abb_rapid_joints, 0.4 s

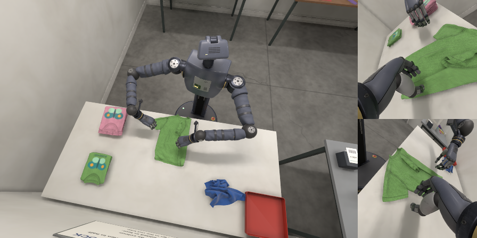R joints 61 65 -65 97 113 -75 -69, 466 -275 104, -1 1 -100, -7 100 1, 30, tips 15 25 124, 21 69 125, 4 70 125, -12 70 122, -28 72 110. L joints 80 35 -90 102 80 -49 1, 512 15 98, 0 0 -100, -39 92 0, 33, tips 15 -23 124, 21 -71 125, 4 -71 125, -13 -72 122, -28 -74 109. Torso joints 650. Base. Camera 857 113 1298, -39 -15 -91, -37 93 1
T_ROB_R: MoveAbsJ [60.9,64.8,-64.7,97.3,112.6,-75.2,-68.9], vmax, fine, tool0;
T_ROB_R: g_MoveTo 29.8;
T_ROB_R: Set_thumb [15.1,24.6,124.1];
T_ROB_R: Set_index [20.9,69.0,125.3];
T_ROB_R: Set_middle [4.3,70.0,125.2];
T_ROB_R: Set_ring [-12.3,70.2,121.6];
T_ROB_R: Set_little [-27.9,72.5,109.7];
T_ROB_L: MoveAbsJ [79.6,34.6,-90.3,101.8,79.8,-48.5,0.6], vmax, fine, tool0;
T_ROB_L: g_MoveTo 33.4;
T_ROB_L: Set_thumb [14.7,-22.7,124.0];
T_ROB_L: Set_index [21.4,-71.0,125.4];
T_ROB_L: Set_middle [3.9,-71.2,125.5];
T_ROB_L: Set_ring [-12.6,-71.6,121.7];
T_ROB_L: Set_little [-27.8,-73.6,109.4];
Set_torso [650.2];
Set_base [0.0,0.0,0.0];

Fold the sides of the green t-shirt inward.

T_ROB_R: MoveAbsJ [65.5,54.2,-64.0,79.7,109.2,-78.8,-69.4], vmax, fine, tool0;
T_ROB_R: g_MoveTo 29.4;
T_ROB_R: Set_thumb [15.1,24.8,125.1];
T_ROB_R: Set_index [21.5,69.1,125.3];
T_ROB_R: Set_middle [3.8,70.0,124.7];
T_ROB_R: Set_ring [-12.4,70.6,121.6];
T_ROB_R: Set_little [-27.9,72.3,109.7];
T_ROB_L: MoveAbsJ [79.3,32.6,-91.7,115.7,65.8,-52.2,21.8], vmax, fine, tool0;
T_ROB_L: g_MoveTo 34.9;
T_ROB_L: Set_thumb [14.8,-22.0,124.0];
T_ROB_L: Set_index [21.4,-71.6,125.4];
T_ROB_L: Set_middle [3.9,-71.8,125.5];
T_ROB_L: Set_ring [-12.5,-71.8,121.7];
T_ROB_L: Set_little [-27.8,-74.2,109.4];
Set_torso [648.8];
Set_base [-0.1,0.0,0.0];
